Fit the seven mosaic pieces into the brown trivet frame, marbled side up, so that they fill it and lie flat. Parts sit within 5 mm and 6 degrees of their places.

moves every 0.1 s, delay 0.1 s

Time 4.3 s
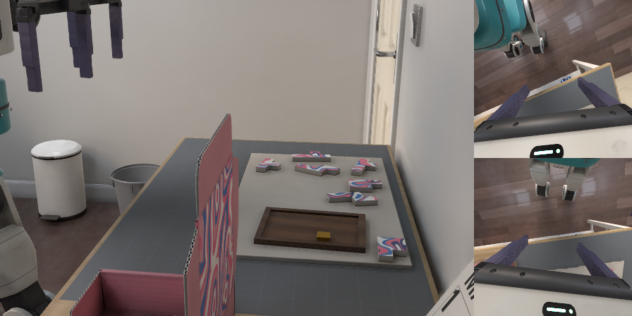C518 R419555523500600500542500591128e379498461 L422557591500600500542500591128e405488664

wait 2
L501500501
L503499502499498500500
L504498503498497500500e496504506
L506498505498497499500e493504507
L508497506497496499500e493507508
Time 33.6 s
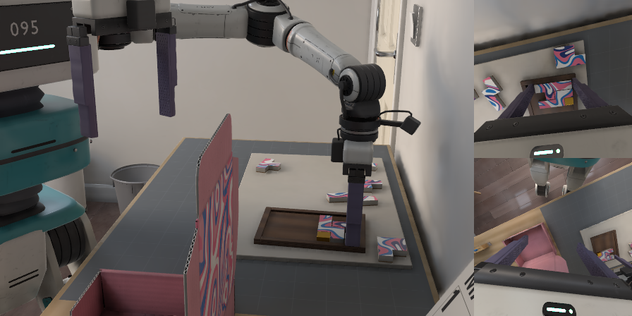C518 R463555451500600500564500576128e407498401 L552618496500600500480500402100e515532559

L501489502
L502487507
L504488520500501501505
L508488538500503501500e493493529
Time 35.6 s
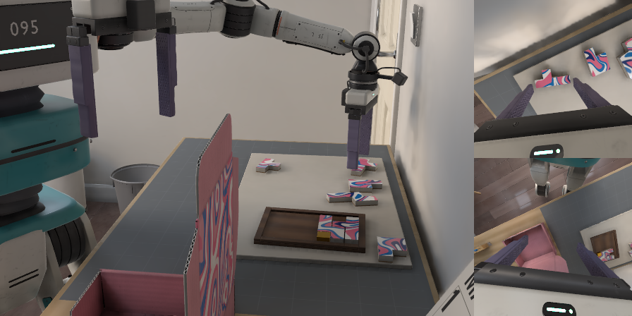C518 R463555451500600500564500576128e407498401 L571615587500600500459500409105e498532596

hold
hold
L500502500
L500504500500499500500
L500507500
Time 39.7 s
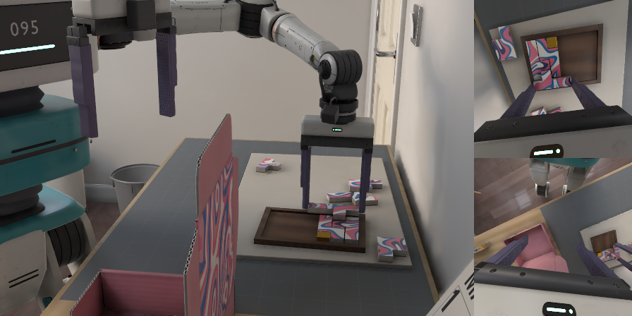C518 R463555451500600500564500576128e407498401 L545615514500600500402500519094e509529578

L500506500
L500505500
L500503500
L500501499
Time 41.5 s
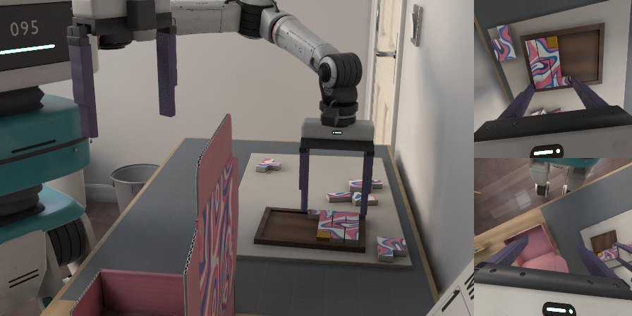C518 R463555451500600500564500576128e407498401 L546615515500600500402500519100e509530578

L514492525500498500460
L522497541500498500460
L529502552500497500500
L532506558500496500465
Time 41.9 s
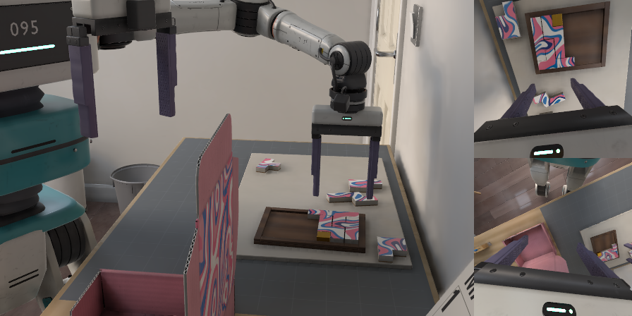C518 R463555451500600500564500576128e407498401 L553612528500600500401500516081e506530584

L530507555500497500500
L525506546501497500500
L516504530
L508502515
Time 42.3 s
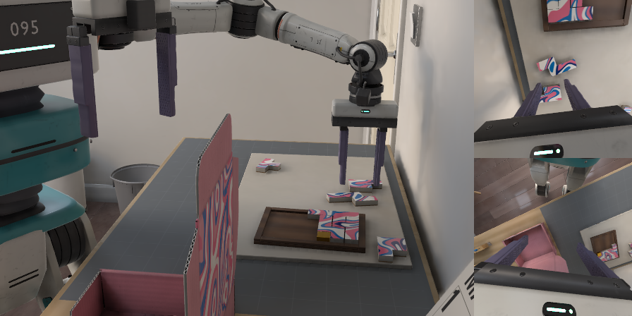C518 R463555451500600500564500576128e407498401 L564615549499600499401499511059e503531589

L504501506
hold
hold
hold
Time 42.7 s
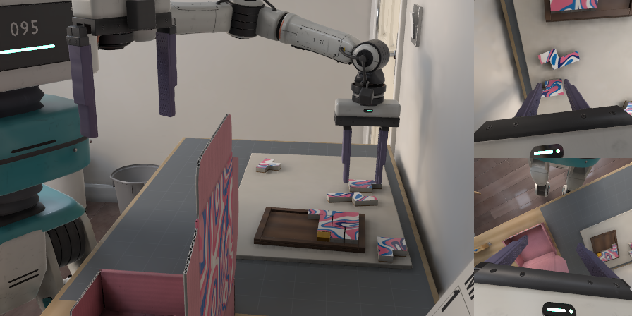C518 R463555451500600500564500576128e407498401 L566615553500600500401500511057e503531589

hold
L499502500
L499504500500499500500
L499507500
L500508500
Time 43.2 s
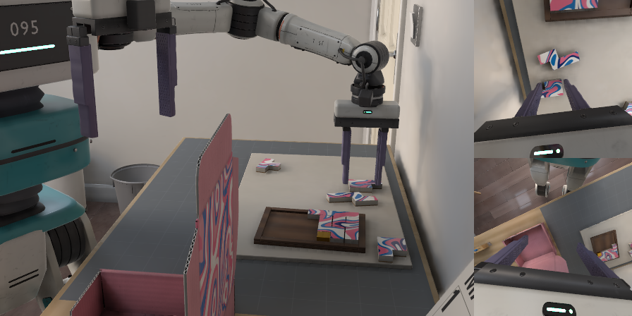C518 R463555451500600500564500576128e407498401 L566616553500600500401500511057e503531589

L500506500
L500504499500500499485
hold
L500500500500500500500
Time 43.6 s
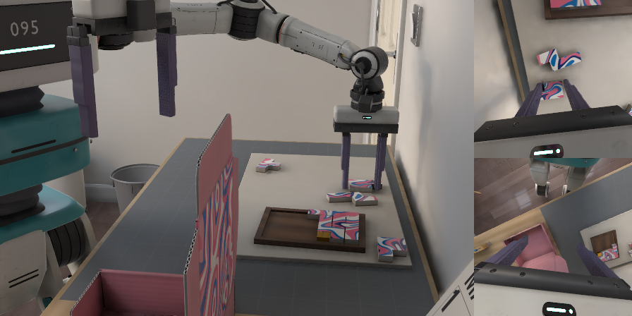C518 R463555451500600500564500576128e407498401 L566619552500600500401500510057e503532589

hold
hold
hold
L500499500
L500496500
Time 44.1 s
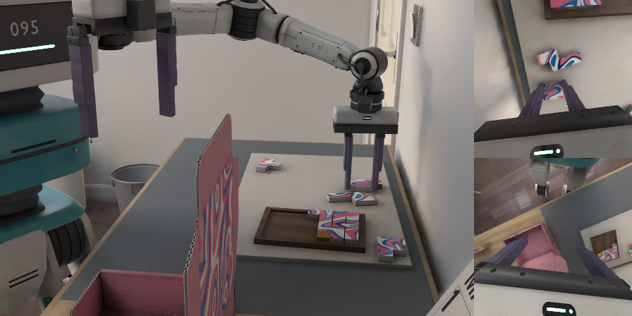C518 R463555451500600500564500576128e407498401 L566619553500600500400500510046e503532589

L500491500
L498488497500503500500e499494503
L494487492500508500500
L485487480500518500500
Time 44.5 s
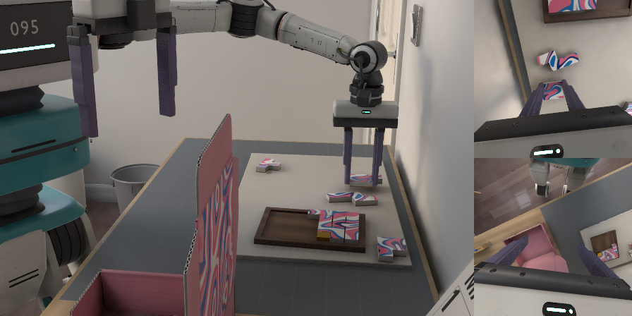C518 R463555451500600500564500576128e407498401 L565615551500600500401500514046e503531590

L475489469500529501500
L468493460500538501500
L465497454500543501500
L463499452500544501500
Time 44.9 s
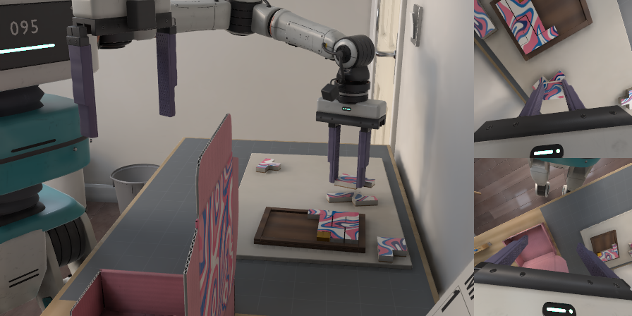C518 R463555451500600500564500576128e407498401 L554611537500600500419500558046e502530590

Re500501500 L462500452500544501500e509497485
L463502452499544500500e511497481
L464503453499544500500e512498477
L467504458500540501500e512499475
